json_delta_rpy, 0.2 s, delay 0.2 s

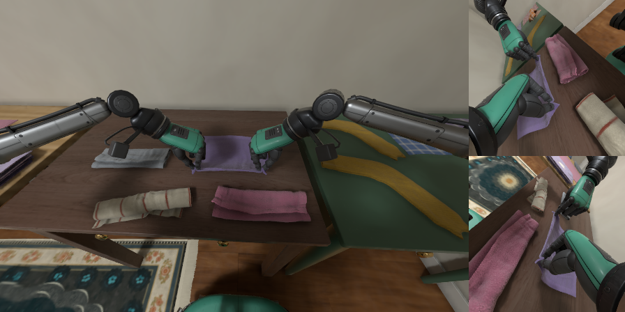R 485 -54 850, 8 -1 -100, 6 100 0, 0, tips 14 38 125, 16 53 126, 7 45 63, -10 43 56, -22 42 51. L 483 135 849, 8 0 -100, -7 100 -1, 0, tips 16 -37 126, 18 -53 126, 7 -45 63, -10 -43 56, -22 -42 51. Base. Head 3 32. Camera 195 5 1193, 69 4 -72, 5 -100 -1

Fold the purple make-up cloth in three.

{"right": {"position": {"x": -13.1, "y": 0.1, "z": 1.2}, "rotation": {"roll": 0.4, "pitch": 3.6, "yaw": 0.0}}, "left": {"position": {"x": -14.1, "y": -0.5, "z": 1.0}, "rotation": {"roll": -0.4, "pitch": 3.5, "yaw": 0.0}}}
